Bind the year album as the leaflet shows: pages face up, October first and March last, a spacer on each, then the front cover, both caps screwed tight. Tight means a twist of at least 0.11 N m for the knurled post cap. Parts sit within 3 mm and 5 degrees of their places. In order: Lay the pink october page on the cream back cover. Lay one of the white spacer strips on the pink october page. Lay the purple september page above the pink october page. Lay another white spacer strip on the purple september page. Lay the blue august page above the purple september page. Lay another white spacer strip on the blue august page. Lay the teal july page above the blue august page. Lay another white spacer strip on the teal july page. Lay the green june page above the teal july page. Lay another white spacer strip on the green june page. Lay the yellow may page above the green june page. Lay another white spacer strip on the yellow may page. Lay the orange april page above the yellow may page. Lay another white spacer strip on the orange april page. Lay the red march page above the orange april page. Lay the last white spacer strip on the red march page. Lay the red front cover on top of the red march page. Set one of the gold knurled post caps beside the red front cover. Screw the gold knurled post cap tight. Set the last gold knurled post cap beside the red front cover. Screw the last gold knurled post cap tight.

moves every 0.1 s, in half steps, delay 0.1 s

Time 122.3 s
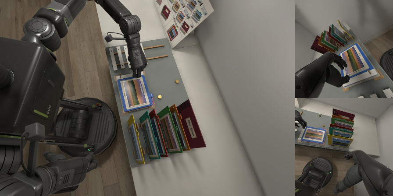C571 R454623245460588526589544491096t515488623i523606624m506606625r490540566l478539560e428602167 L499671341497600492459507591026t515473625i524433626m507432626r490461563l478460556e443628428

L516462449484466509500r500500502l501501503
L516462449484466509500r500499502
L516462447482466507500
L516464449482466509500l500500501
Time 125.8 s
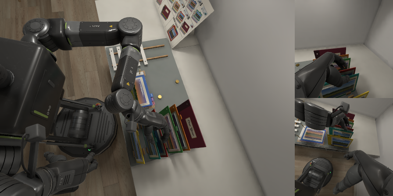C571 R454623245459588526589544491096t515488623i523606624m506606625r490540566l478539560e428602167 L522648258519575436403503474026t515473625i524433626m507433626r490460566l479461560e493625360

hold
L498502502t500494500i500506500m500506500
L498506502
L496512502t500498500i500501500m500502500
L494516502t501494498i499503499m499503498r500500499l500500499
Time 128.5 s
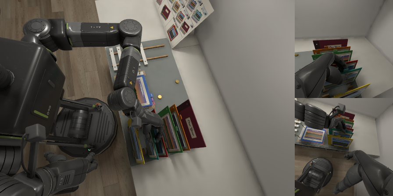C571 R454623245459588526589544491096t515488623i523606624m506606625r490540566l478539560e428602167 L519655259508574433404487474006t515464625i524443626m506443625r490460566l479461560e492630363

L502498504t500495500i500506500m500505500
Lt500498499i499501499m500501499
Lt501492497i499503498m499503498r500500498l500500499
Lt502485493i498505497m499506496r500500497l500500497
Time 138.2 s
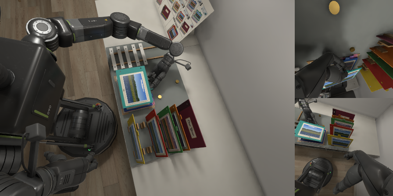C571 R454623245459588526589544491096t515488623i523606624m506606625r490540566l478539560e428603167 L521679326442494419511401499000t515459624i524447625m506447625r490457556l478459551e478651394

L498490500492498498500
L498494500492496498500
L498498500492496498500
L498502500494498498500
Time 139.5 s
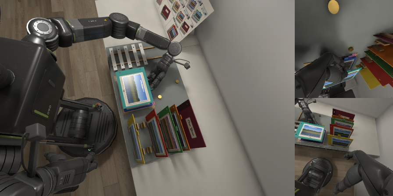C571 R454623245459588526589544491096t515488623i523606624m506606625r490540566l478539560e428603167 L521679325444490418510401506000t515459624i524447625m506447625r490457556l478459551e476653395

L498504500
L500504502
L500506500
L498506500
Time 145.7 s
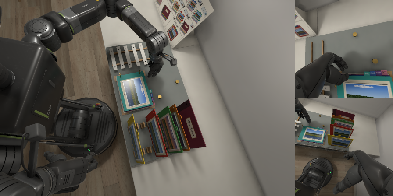C571 R454623245459588526589544491096t515488623i523606624m506606625r490540566l478539560e428603167 L520680348465586462435448444013t515467624i524439625m506439626r490459566l478460559e466631414

L477478579517526473500
L477482577517526475500
L477488577517526475500
L477496577519526475500
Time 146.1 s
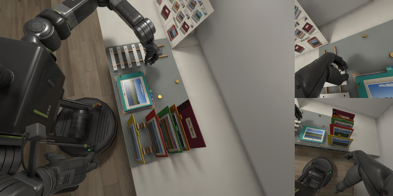C571 R454623245459588526589544491096t515488623i523606624m506606625r490540566l478539560e428603167 L516677365476595478418468453013t515467624i524439625m506439626r490459566l478460559e451629424

L475508573519524473500
L473516571517524475500
L474520565515522477500
L480518553513520481500
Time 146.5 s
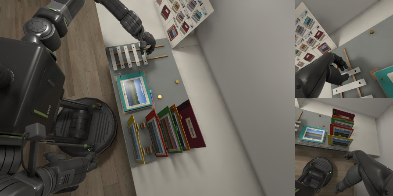C571 R454623245459588526589544491096t515488623i523606624m506606625r490540566l478539560e428603167 L511679381491599493407489466013t515467624i524439625m506439626r490459566l478460559e433628431

L483516537509514486500
L489510524506510490500
hold
hold
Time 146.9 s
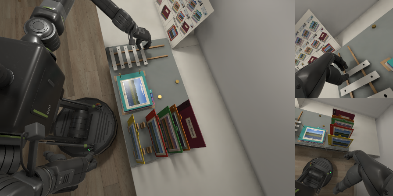C571 R454623245460588526589544491096t515488623i523606624m506606625r490540566l478539560e428602167 L509682388500600500403500475013t515467624i524439625m506439626r490459566l478460559e424627433

L500498500
hold
L500498500
hold
hold
L502500498
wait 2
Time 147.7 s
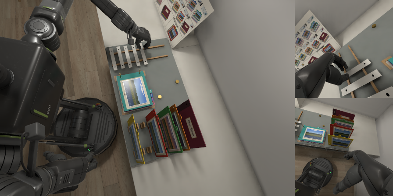C571 R454623245460588526589544491096t515488623i523606624m506606625r490540566l478539560e428602167 L509683388500600500403500475013t515467624i524439625m506439626r490459566l478460559e424627433

hold
L500502500t500506500i500495500m500495500
L500506500i500494500m500494500
L500512500
L500518498
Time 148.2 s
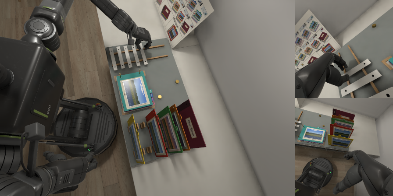C571 R454623245460588526589544491096t515488623i523606624m506606625r490540566l478539560e428602167 L509684389500600500403500474023t514472624i524434625m506434626r490459566l478460559e424627433

L500522498
L500524498
L500522500
L500518498
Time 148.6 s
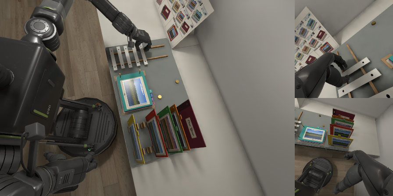C571 R454623245460588526589544491096t515488623i523606624m506606625r490540566l478539560e428602167 L509688388500600500403500474025t514473624i524433625m506433626r490459566l478460559e425628433

L500512498
L500506498
L500502500
hold
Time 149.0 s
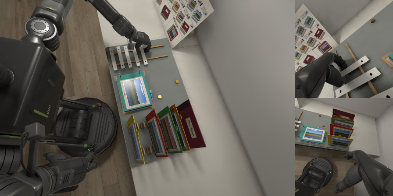C571 R454623245460588526589544491096t515488623i523606624m506606625r490540566l478539560e428602167 L509691388500600500403500475025t514473624i524433625m506433626r490459566l478460559e426628433

hold
Lt501494500i500504500m500506500
hold
Lt500495500i500504500m500506499
Lt500500499i500504500m500501499
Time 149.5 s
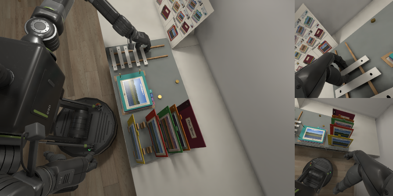C571 R454623245460588526589544491096t515488623i523606624m506606625r490540566l478539560e428602167 L509691389500600500403500475018t515469625i524436625m506437626r490459566l478460559e425628433

Lt500496499i500501500m500503499
Lt501490497i499502499m500504498r500500498l501500498
Lr500500497
Li499503499r500500497l501500497
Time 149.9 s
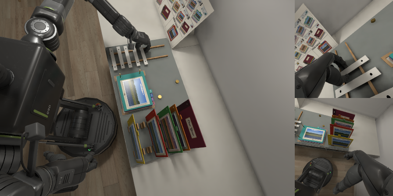C571 R454623245460588526589544491096t515488623i523606624m506606625r490540566l478539560e428602167 L509691389500600500403500474017t515468624i524437625m506438625r490459565l479460558e425628433

L500496498m500505499r500500497
L500490498t500493498r500500497l500500498
L500482496500504500500r500500497l500500498
L498476492502510500500
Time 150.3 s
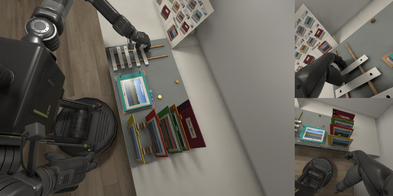C571 R454623245460588526589544491096t515488623i523606624m506606625r490540566l478539560e428602167 L509690388500600500403500475016t515468624i523436625m506437626r490460561l479460555e425628433

L495468484502518500500r500499497l500499498
L491464476500524500500
L491462470500530500500
L491462466500536500500t500492498r499499499l500499498
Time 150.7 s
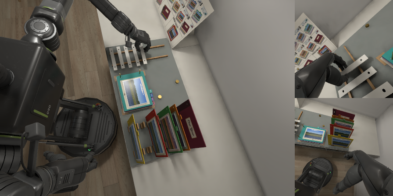C571 R454623245460588526589544491096t515488623i523606624m506606625r490540566l478539560e428602167 L508684385500600500401500488016t515468624i523437625m506438626r490459558l478459553e423627433

L491464464500540500500
L489464464498540500500
L489468464498540500500
L489472464500540500500
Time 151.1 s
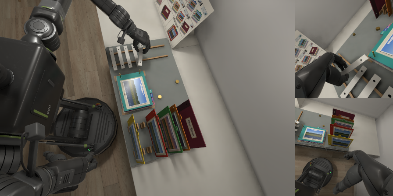C571 R454623245460588526589544491096t515488623i523606624m506606625r490540566l478539560e428602167 L506677378500600500401500515016t515468624i523437625m506438626r490458557l478459551e422626434

L489480464500540500500
L491486464500538500500
L491492464498538502500
L489494464500538502500
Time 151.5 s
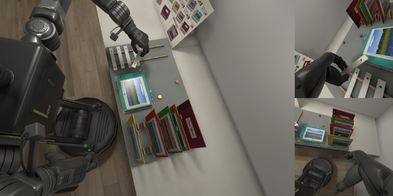C571 R454623245460588526589544491096t515488623i523606624m506606625r490540566l478539560e428602167 L504673371501600500409500542016t515468624i523437625m506438626r490458557l478459551e424626433

L489496462500540500500
L489498462500540500500
L489498464498540500500
L489500464498540500500
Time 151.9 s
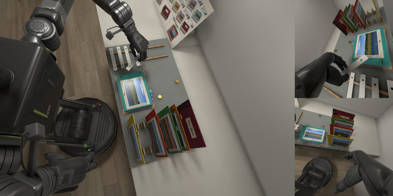C571 R454623245460588526589544491096t515488623i523606624m506606625r490540566l478539560e428602167 L501673363500600500425500566016t515468624i523437625m506438626r490458557l478459551e427627433

L491502464500540500500
L489504464500538502500
L489506464500538502500e534498493
L489508464500538500500e536498489
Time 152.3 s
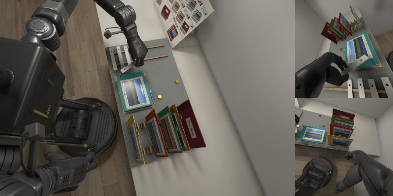C571 R454623245460588526589544491096t515488623i523606624m506606625r490540566l478539560e428603167 L499673356499600500446500584016t515468624i523437625m506438626r490458557l478459551e433628431

L491508466500538500500
L491510470498532500500
L493508476498526500500
L493504482500518500500
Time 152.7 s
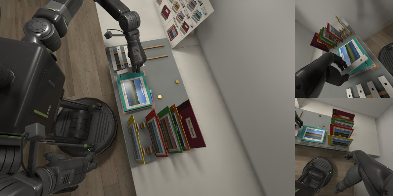C571 R454623245460588526589544491096t515488623i523606624m506606625r490540566l478539560e428603167 L497675350500600500468500595016t515468624i523437625m506438626r490458557l478459551e440629429

L496502490500510500500
L498500496500504500500
hold
hold
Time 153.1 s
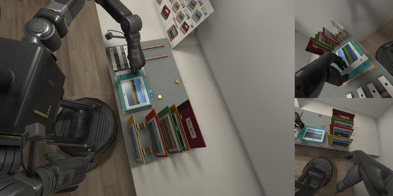C571 R454623245460588526589544491096t515488623i523606624m506606625r490540566l478539560e428603167 L496676348500600500475500597016t515468624i523437625m506438626r490458557l478459551e441629429

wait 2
L500498500500502500500
L500500500498504498500
hold
L500502500496504496500
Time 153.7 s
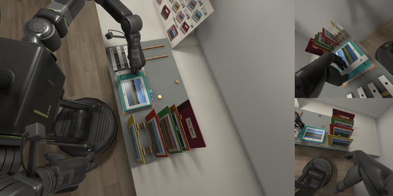C571 R454623245460588526589544491096t515488623i523606624m506606625r490540566l478539560e428603167 L497676348500600499476501597016t515468624i523437625m506438626r490458557l478459551e441629429

L500502500
L500502500498504498500
L498502500498502498500
hold
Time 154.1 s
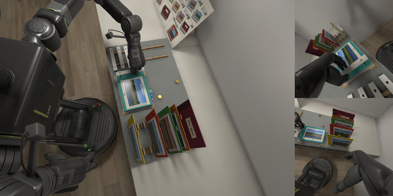C571 R454623245460588526589544491096t515488623i523606624m506606625r490540566l478539560e428603167 L497677348502600497479504598016t515468624i523437625m506438626r490458557l478459551e440629429

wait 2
L500500500
Lt500493498i500503499m500505497r500499499
L500502500
L500502500
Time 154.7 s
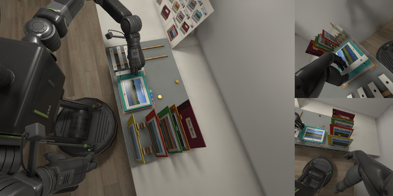C571 R454623245460588526589544491096t515488623i523606624m506606625r490540566l478539560e428603167 L497677348502600496479504598016t515468624i524437625m506438625r490457557l478459551e440629429

L500504500
L500506498500502500500
L500506498
hold
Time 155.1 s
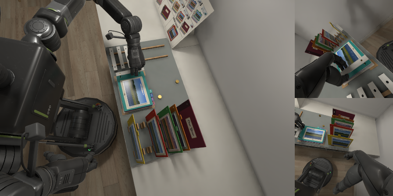C571 R454623245460588526589544491096t515488623i523606624m506606625r490540566l478539560e428603167 L497679348502600496479504598016t515469624i524437625m507438625r490457556l478459551e440630429

L498502500
hold
hold
hold
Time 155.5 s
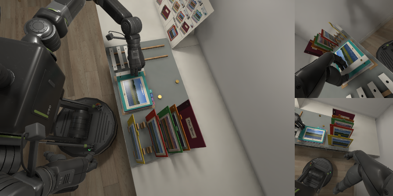C571 R454623245460588526589544491096t515488623i523606624m506606625r490540566l478539560e428603167 L497679348502600496479504598016t515469624i524437625m507438625r490457556l478459551e440630429

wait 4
L498502500
L498506500502500502500
L500514498
L500520498502500504500
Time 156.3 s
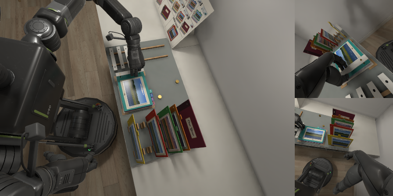C571 R454623245460588526589544491096t515488623i523606624m506606625r490540566l478539560e428603167 L496681348502600497479503598016t515469624i524437625m507438625r490457556l478459551e440630429

L500522498502500504500
L500520500502500504500
L500514500
L500510500m499504499
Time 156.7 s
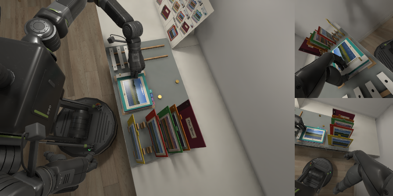C571 R454623245460588526589544491096t515488623i523606624m506606625r490540566l478539560e428603167 L496685348499600498479501598016t515469624i524437625m507438625r490457556l478459551e442631428

hold
hold
hold
L500500498t500496499i500501499m500502499
Lt501500500i500501500m501500500
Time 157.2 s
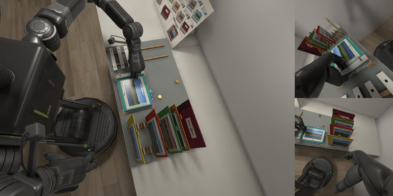C571 R454623245460588526589544491096t515488623i523606624m506606625r490540566l478539560e428603167 L497686348499600498479501598017t515469624i524437625m506438625r490457556l478459551e442631428

Lt500501500i500499500m500499500
L500496500t500502500i500498500m500498500
L500486500t500502500i500497500m500498500
L500474500500498500500m500498500
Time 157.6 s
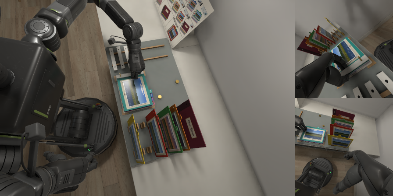C571 R454623245460588526589544491096t515488623i523606624m506606625r490540566l478539560e428603167 L497686348499600498479501598020t515471624i524435625m506436625r490457556l478459551e442631428

L504458494500494502500t500502500i500499500m500497500r500501504l500501503
L508448488498490504500m500498500
L517442477494484504500r501503504l501503504
L523446469490478504500r500502504l501501504
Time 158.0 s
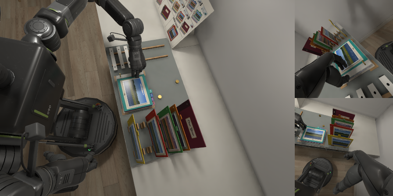C571 R454623245460588526589544491096t515488623i523606624m506606625r490540566l478539560e428603167 L498677346497600497474502597025t515473624i524434625m506433625r490458560l478460554e443630428

L531452461488470506500l501500504
L534460457486466507500r500500502
L534462455486466507500r500500502l500500502e531490485
L532464455486466507500r500500502e529488485
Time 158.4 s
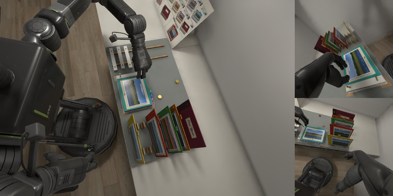C571 R454623245460588526589544491096t515488623i523606624m506606625r490540566l478539560e428603167 L504668338495599488454508589025t515473624i524434625m506433625r490460564l479460558e449629425

L532462455486464509500e531488483
L532464455484464509500
L534464455484464507500
L534464455486466507500
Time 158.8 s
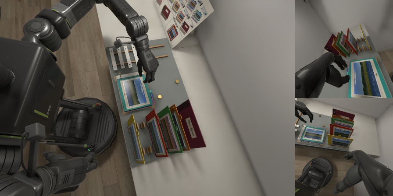C571 R454623245460588526589544491096t515488623i523606624m506606625r490540566l478539560e428603167 L511661328493597476433513573025t515473624i524434625m506433625r490460565l478461559e456627421

L534462455486466507500
L532464455486464507500
L530464455486464507500
L530464455486464507500
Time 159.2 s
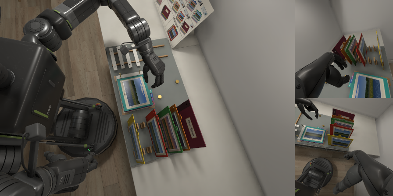C571 R454623245459588526589544491096t515488623i523606624m506606625r490540566l478539560e428603167 L518654318495594466417515553025t515473624i524434625m506433625r490460565l478461559e464624416

L532462455486464507500
L532462455484464507500
L532466453484466509500e540480456
L532468447486466509500
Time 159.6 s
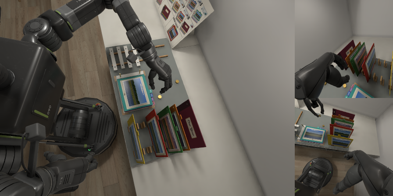C571 R454623245460588526589544491096t515488623i523606624m506606625r490540566l478539560e428603167 L525646309500590456406515530025t515473624i524434625m506433625r490460565l478461559e472622408

L536476439486464507500
L537482431486464507500
L539492424486464507500
L539496416486464507500
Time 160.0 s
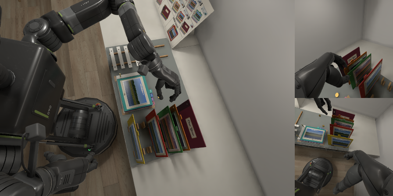C571 R454623245460588526589544491096t515488623i523606624m506606625r490540566l478539560e428603167 L533642295507585448401511505025t515473624i524434625m506433625r490460565l478461559e482619393

L539504412486466507500e546496402
L537508417488470506500
L529512425490476504500
L520518437492482502500
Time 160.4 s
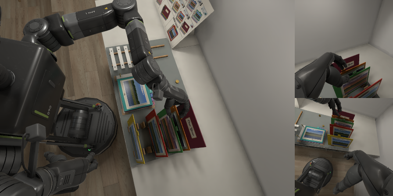C571 R454623245459588526589544491096t515488623i523606624m506606625r490540566l478539560e428603167 L542643278515581444402505481025t515473624i524434625m506433625r490460565l478461559e490619374

L510520458494488500500
L505518474
L502510490
L498502498500500500500
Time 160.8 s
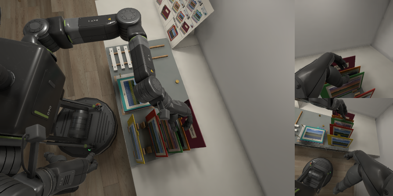C571 R454623245459588526589544491096t515488623i523606624m506606625r490540566l478539560e428603167 L544647269518580442403504475025t515473624i524434625m506433625r490460565l478461559e492622367

hold
hold
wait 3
L498496504
hold
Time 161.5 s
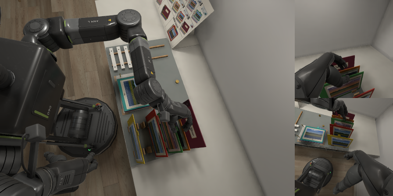C571 R454623245459588526589544491096t515488623i523606624m506606625r490540566l478539560e428603167 L544647269518580442403504475025t515473624i524434625m506433625r490460565l478461559e492622367

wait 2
L496502502t500495500i500503501m500505500
L496506502
L496512502i500505500m500505500
L496516502t500498499i500502499m500502499e500504502
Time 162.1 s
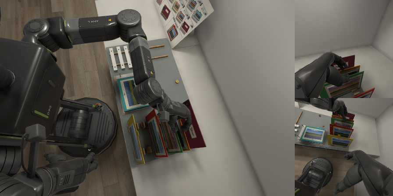C571 R454623245459588526589544491096t515488623i523606624m506606625r490540566l478539560e428603167 L544648269518580442403504475017t515469624i524436626m506437626r490460565l478461559e492623367

L494520502t500494499i499504499m500504499r500499498l500500498
L494518502t500501500i500501500m500501500r500500501l501500500
L494516504500500502500t500498500i500502500m500502500r500499500l501500500
L494510504498500504500t500502501i500500501m500499501r500500501l500500501
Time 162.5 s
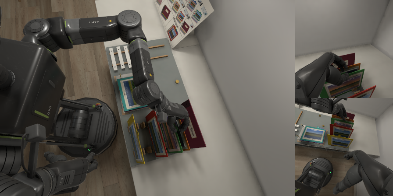C571 R454623245459588526589544491096t515488623i523606624m506606625r490540566l478539560e428603167 L543652269518580442403503475011t515466624i524439625m506440625r490460565l479461559e492624367

L494504504498500506500m500499500r500500501
L494500504498500508500
L494500506498500510500
L494500506496500508500
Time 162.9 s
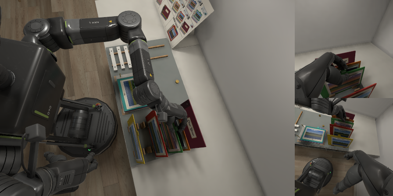C571 R454623245460588526589544491096t515488623i523606624m506606625r490540566l478539560e428603167 L542654269514580442403499475013t515467624i523439626m506440625r490460566l478461559e492625368

L494500506496500508500
L494500504496500508500
L494500504498500510500
L494500504498500508500
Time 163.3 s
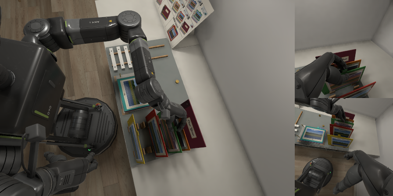C571 R454623245459588526589544491096t515488623i523606624m506606625r490540566l478539560e428603167 L541654270509579440404492475013t515467625i523439626m506440625r490460566l478461559e492625369

L494498504498500506500
L494500504498500506500
hold
hold
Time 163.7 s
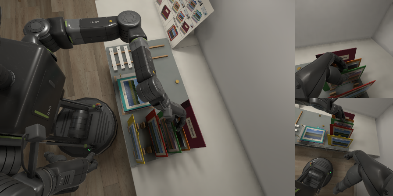C571 R454623245459588526589544491096t515488623i523606624m506606625r490540566l478539560e428603167 L540655270505579439404487475013t515467625i523439626m506439625r490460566l478461559e492626369

hold
L500496502t500494500i500507499m500504500
hold
L502498502t500494500i500506500m500505500
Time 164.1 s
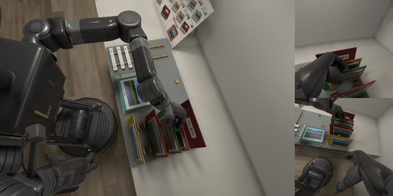C571 R454623245459588526589544491096t515488623i523606624m506606625r490540566l478539560e428603167 L541655270505579439404487475006t515463625i524443626m506442625r490460566l478461559e492626369

L502498502t500495500i500500499m500505500
Lt500495500i500499499m500505500
Lt500498499i500503499m500500499
L498498502t501492497i499506499m500503498r500500499l501500499
